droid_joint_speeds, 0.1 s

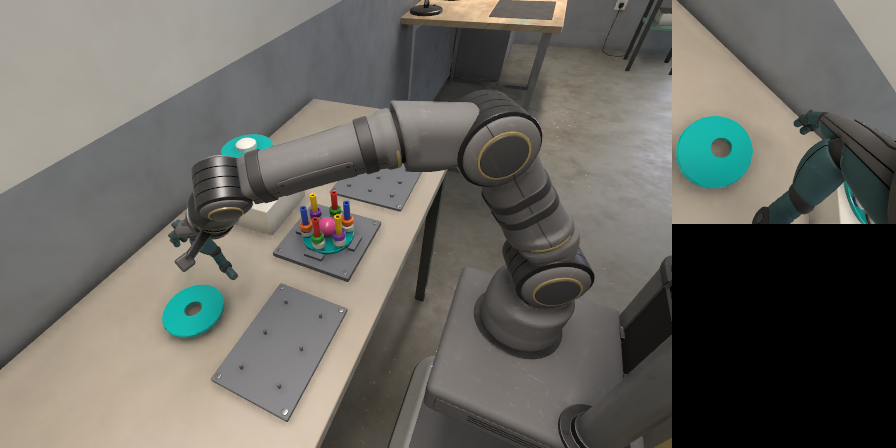R joints -22 23 10 79 -35 53 54, 556 209 106, 1 -2 -100, 99 -16 1, 81, tips 13 -29 92, 18 107 92, 3 107 93. Torso joints 435. Base. Camera 163 454 545, 36 -63 -68, -90 -44 -7

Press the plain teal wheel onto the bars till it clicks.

[-0.02, 0.49, 0.11, -0.39, 0.03, -0.18, -0.34, 0.00, 0.000, 0.000, 0.000, 0.000, 0.000, 0.000, 0.000, 0.000, 0.000, 0.000, 0.000, 0.000, 0.00]
